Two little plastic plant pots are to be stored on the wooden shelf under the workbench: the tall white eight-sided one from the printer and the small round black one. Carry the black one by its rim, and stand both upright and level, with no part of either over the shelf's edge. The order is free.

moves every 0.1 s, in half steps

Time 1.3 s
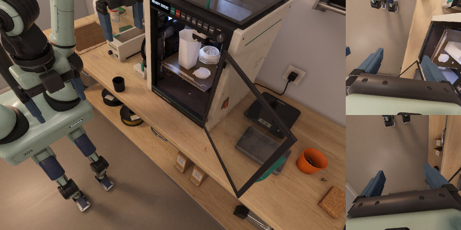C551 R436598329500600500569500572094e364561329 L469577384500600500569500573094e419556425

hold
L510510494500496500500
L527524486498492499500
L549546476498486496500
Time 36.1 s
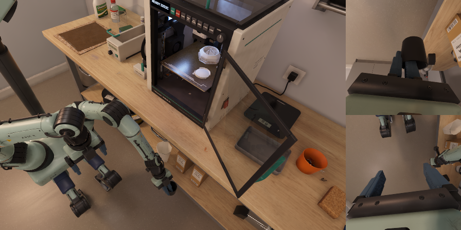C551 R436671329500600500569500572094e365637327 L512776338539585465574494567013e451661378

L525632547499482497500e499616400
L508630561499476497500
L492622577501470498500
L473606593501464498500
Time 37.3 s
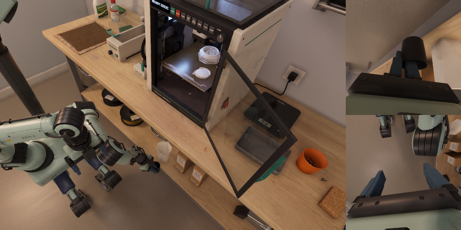C551 R436671329500600500569500572094e366637327 L490810387553584494522493597013e445697353

L434500635500466500500e529536517
L447500638500470500500
L461504637500476500500
L479508627500482500500
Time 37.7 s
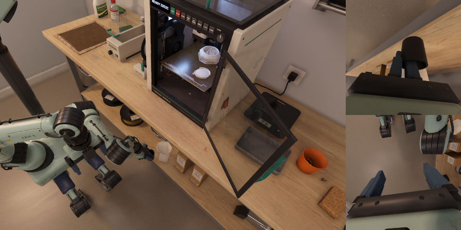C551 R436671329500600500569500572094e366637327 L482810409554584503505493600013e451703357

L494514613
L507518590502494501500e547548553
L516520572e538544550
L521524554e528538540
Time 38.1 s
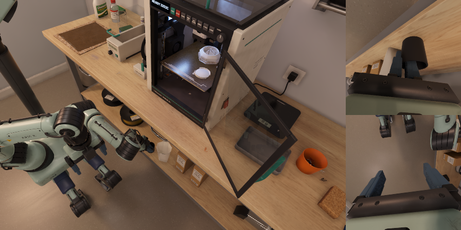C551 R436671329500600500569500572094e365637327 L483813424553584505502493600013e460711366

L521524543e521532531
L517518526
hold
hold
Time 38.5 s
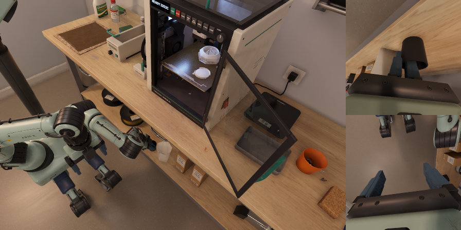C551 R436671329500600500569500572094e365637327 L485816428553584505502493600013e463715370

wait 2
L500502500
L500508500
L500512500
L500514500
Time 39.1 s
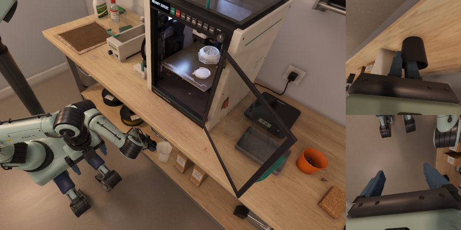C551 R436671329500600500569500572094e365637327 L485817428553584505502493600013e463716371

L498516499
L498516499
L500516500
L500514500
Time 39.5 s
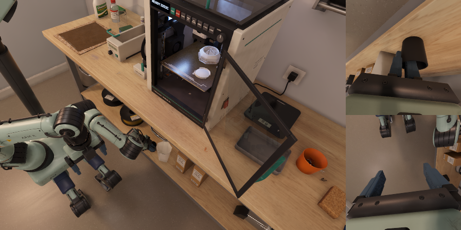C551 R436671329500600500569500572094e365637327 L485819428553584505502493600013e463718371

L500500500
hold
hold
hold
hold
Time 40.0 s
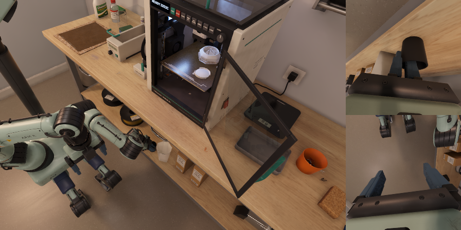C551 R436671329500600500569500572094e365637327 L485819428553584505502493600013e463718371

hold
L501500498500500500519
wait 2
L502500501
L497494501
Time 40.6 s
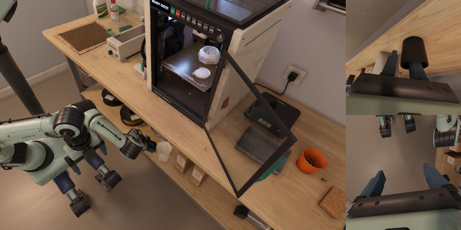C551 R436671329500600500569500572094e365637327 L485819428553584505502493600032e463718371

L488480500
L476462497
L465448496
L456440488e487460478
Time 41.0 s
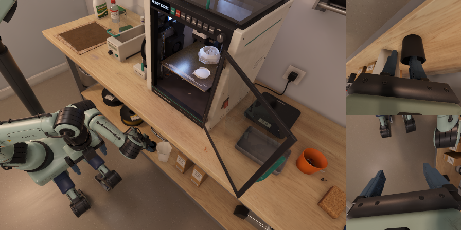C551 R436671329500600500569500572094e365637327 L482814428553584505502493600032e462714370

L445440468e473456463
L440448439498500499500e456450444
L447464409e438440431
L460480391e422438424
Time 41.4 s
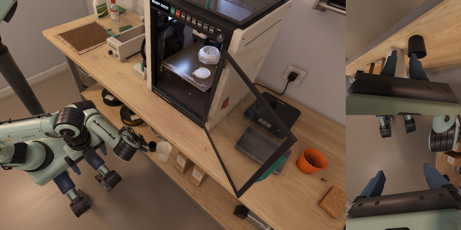C551 R436671329500600500569500572094e366637327 L473805420554584505502493600032e456706362

L474492390
L484496400500500500540
L491498420500500500540
L496498440500500500540
